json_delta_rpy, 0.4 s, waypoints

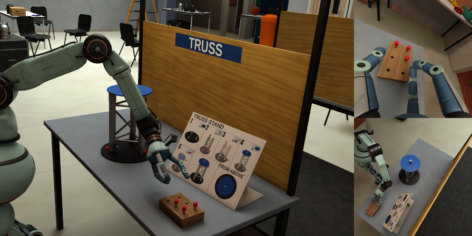R 320 -513 842, -33 -80 -50, -92 38 -1, 44, tips 0 -72 147, 8 4 147, -7 4 147. Base. Camera -548 -1309 1484, 70 63 -33, 68 -73 6

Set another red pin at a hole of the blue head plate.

{"arm": {"position": {"x": -3.9, "y": -9.5, "z": -19.5}, "rotation": {"roll": 0.0, "pitch": -0.2, "yaw": 0.3}, "grip": 0.30, "thumb": {"thumb_x": 0.0, "thumb_y": -0.3, "thumb_z": -0.3}, "index": {"index_x": -1.1, "index_y": 0.2, "index_z": -0.2}, "middle": {"middle_x": 0.4, "middle_y": -0.5, "middle_z": -0.4}}, "base": {"forward": 0.3, "left": 0.3, "turn_left": 0.0}}
